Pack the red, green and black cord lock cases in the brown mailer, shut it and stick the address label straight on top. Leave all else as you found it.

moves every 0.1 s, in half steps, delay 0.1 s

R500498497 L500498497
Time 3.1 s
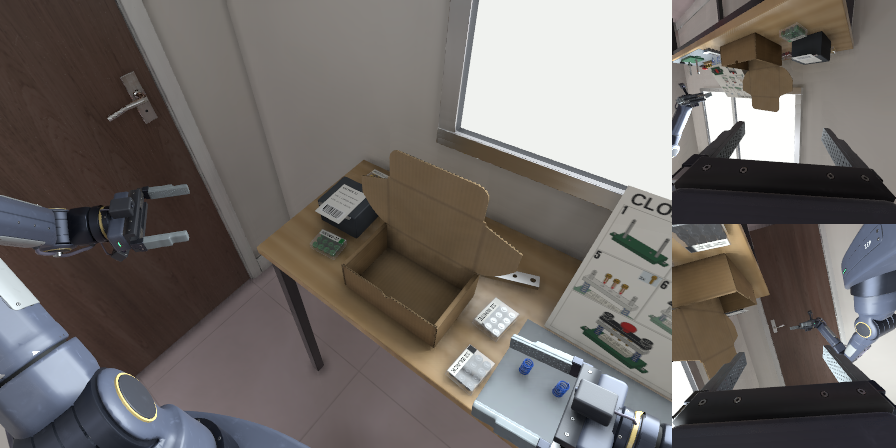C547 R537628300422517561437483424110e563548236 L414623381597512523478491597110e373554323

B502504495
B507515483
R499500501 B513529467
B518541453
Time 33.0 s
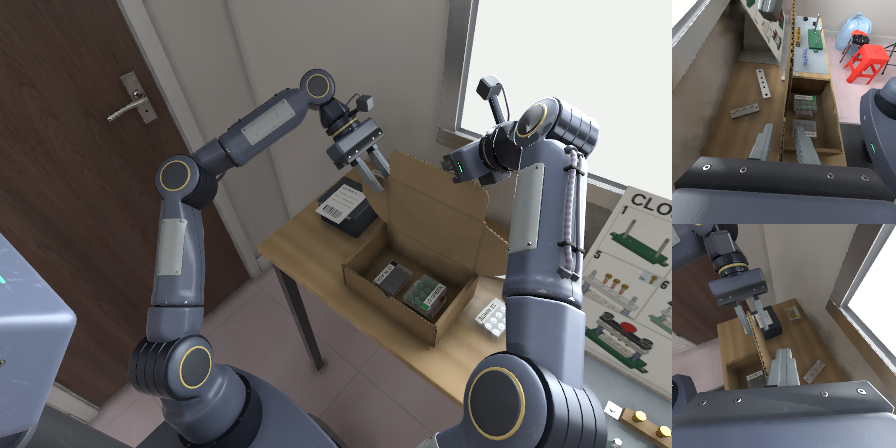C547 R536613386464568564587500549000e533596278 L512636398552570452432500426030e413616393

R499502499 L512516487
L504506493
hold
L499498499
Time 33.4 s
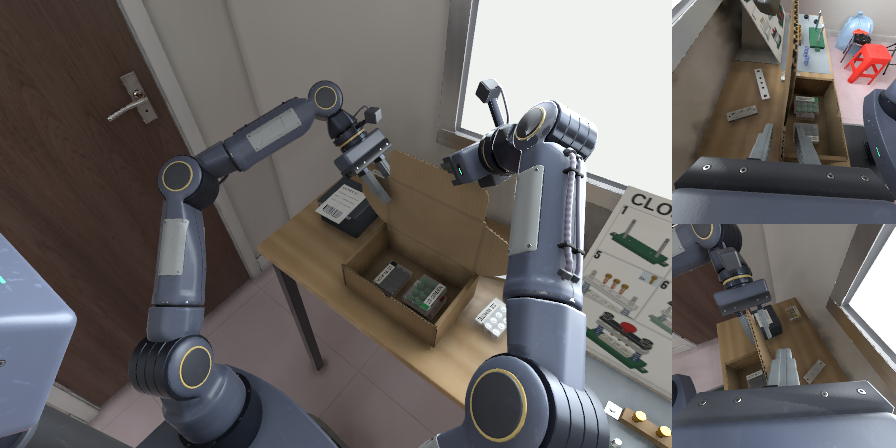C547 R536614386464568564587500549000e533596277 L514639396552570452432500426030e413617393

L499498499500500500470
hold
L500498497
hold
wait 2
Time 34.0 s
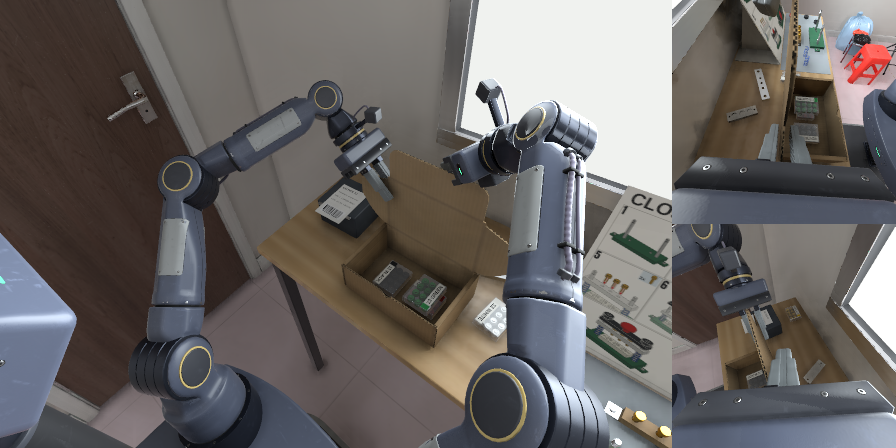C547 R536614386464568564587500549000e533596277 L514639396552570452432500426008e413617393

hold
hold
R498498496
R492498491
R486498482
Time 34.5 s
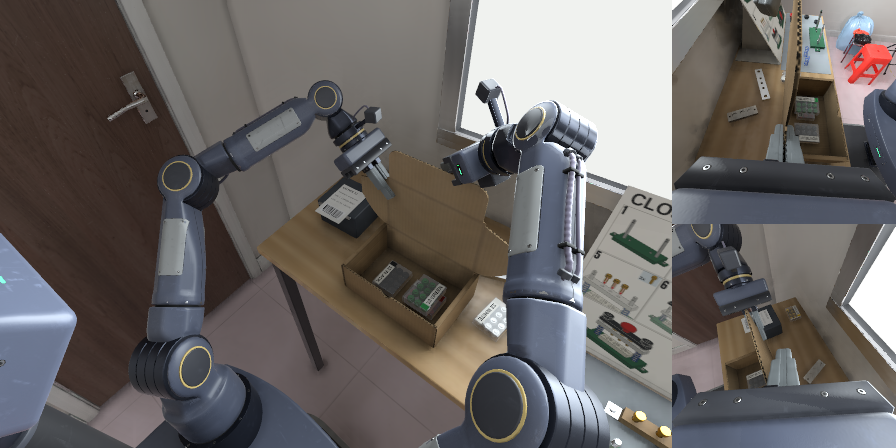C547 R536614386464568564587500549000e533596277 L514639396553570452432500426003e413617393

R474498472
R465498464
R464504460 L499500499500500500500
R464510460
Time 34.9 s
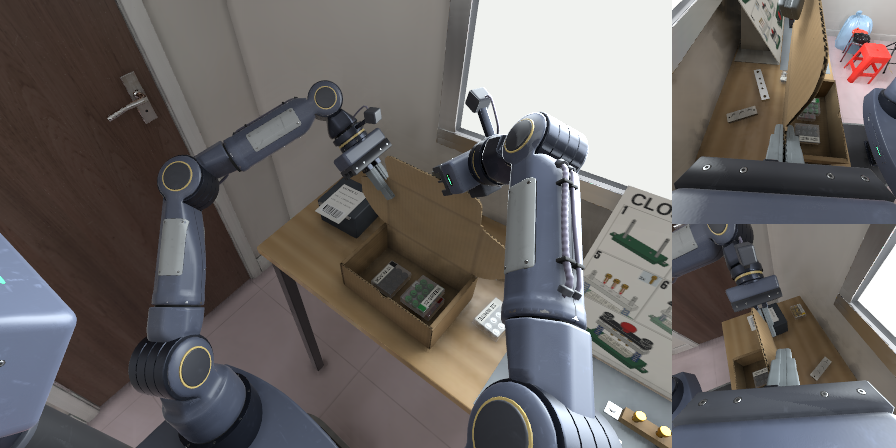C547 R531614380464568564587500549000e532593270 L514639395552570452431501427003e413617393

R465520461
R468528464
R473538468
R480544474
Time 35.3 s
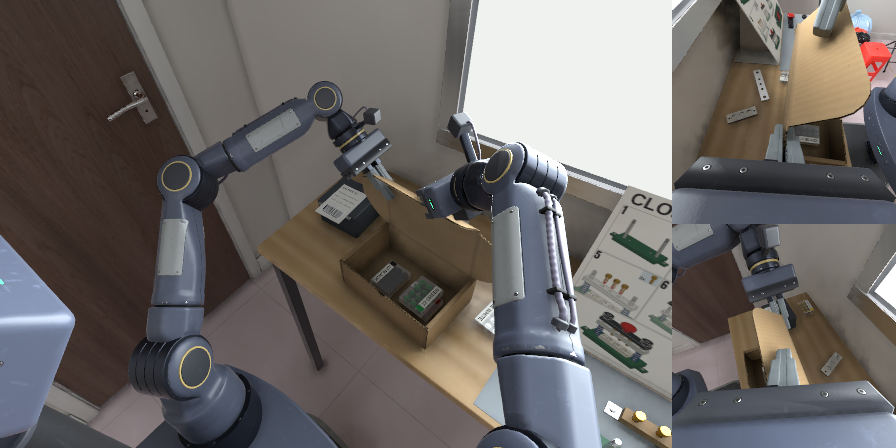C547 R524618373465567565588500548000e529589260 L514639395553570452431502428003e413617393

R486552480
R492554488
R498554496
R506552503
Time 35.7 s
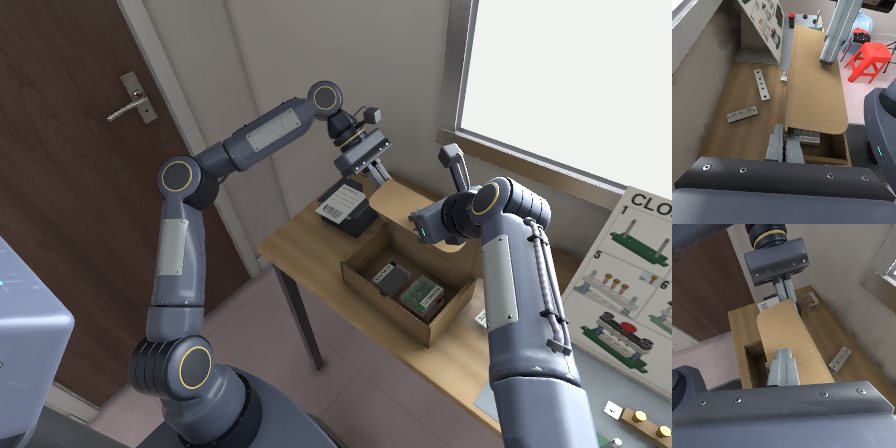C547 R522628370464567565588500548000e528588255 L514639395553570452431501427003e413617393

R507544504
R507528504499500499500
R503506500
R498484496
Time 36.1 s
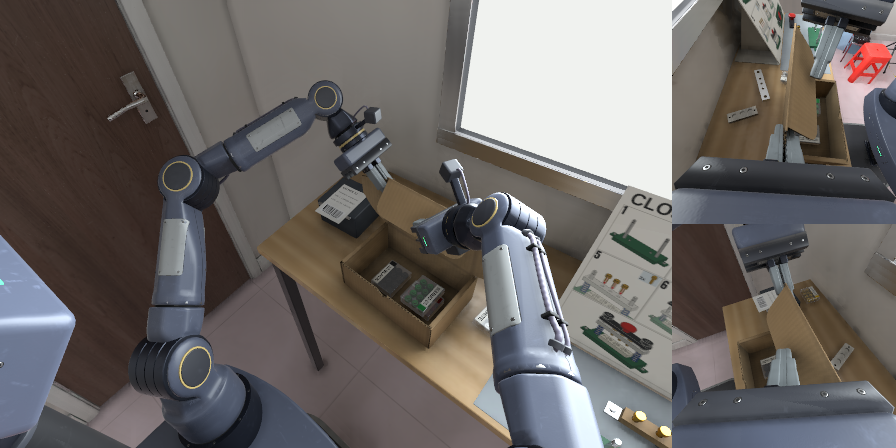C547 R523635371464568565587499549000e530590256 L514639396553570452432501427003e414617393

R501462493499500499500
R509446490497498497528 L498500496499500501523
R526444486496494496500
R543448479494492495500
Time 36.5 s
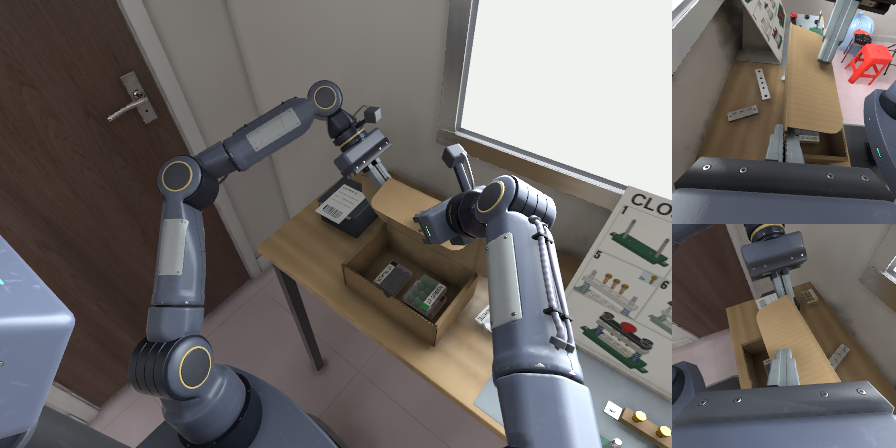C547 R524627370465569563587499550000e528588256 L514639396553570452433500426003e413617393

R564462471491488495500
R576476463488486492500
R584492460488484489500
R587502457487482488500
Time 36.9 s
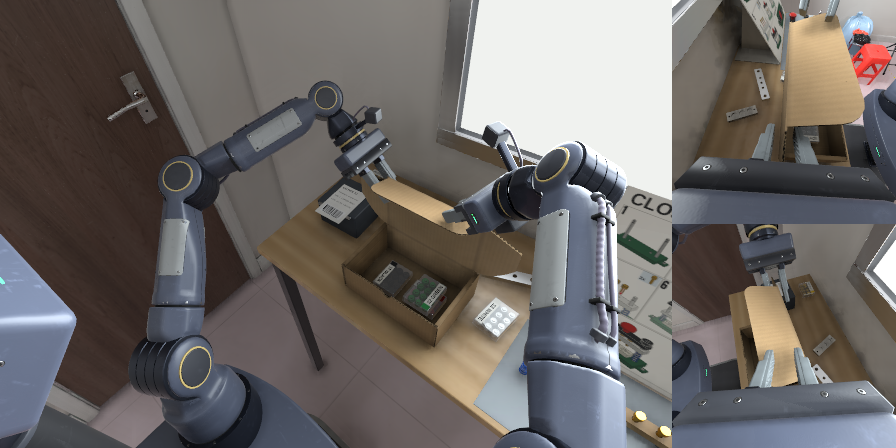C547 R539620363463575554582499558028e531591259 L514639396552570452432500426026e414617393

R585516456485480489500
R576528458485480489500 L499498499
R559538467488484489500 L495498503503500503500
R543544476490486491500 L491498508504500504500
